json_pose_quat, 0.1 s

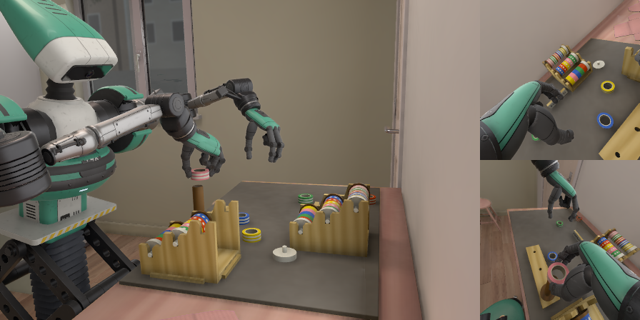R 370 105 1030, -31 25 -92, 61 79 1, 38, tips 15 21 124, 24 73 126, 6 74 125, -10 43 56, -22 42 50. L 453 307 1032, -3 -17 -99, -97 24 -1, 64, tips 15 -7 124, 24 -86 126, 7 -86 126, -10 -40 66, -22 -39 59. Base. Camera 878 -763 1260, -41 89 -20, 91 41 -4
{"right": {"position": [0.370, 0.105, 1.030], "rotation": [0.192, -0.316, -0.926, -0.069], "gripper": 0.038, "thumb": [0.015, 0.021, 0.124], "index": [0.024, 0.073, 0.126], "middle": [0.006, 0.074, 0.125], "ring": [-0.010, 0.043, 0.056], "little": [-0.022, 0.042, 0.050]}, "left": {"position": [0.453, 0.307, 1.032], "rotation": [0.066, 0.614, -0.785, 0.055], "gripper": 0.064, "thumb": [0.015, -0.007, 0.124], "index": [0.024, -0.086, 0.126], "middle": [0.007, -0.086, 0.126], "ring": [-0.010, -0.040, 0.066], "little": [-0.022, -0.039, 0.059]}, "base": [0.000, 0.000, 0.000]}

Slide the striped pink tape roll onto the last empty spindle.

{"right": {"position": [0.368, 0.105, 1.020], "rotation": [0.197, -0.312, -0.927, -0.069], "gripper": 0.023, "thumb": [0.016, 0.039, 0.120], "index": [0.023, 0.063, 0.124], "middle": [0.006, 0.065, 0.123], "little": [-0.021, 0.041, 0.051]}, "left": {"gripper": 0.065, "middle": [0.007, -0.087, 0.126], "ring": [-0.010, -0.040, 0.065], "little": [-0.021, -0.039, 0.059]}}
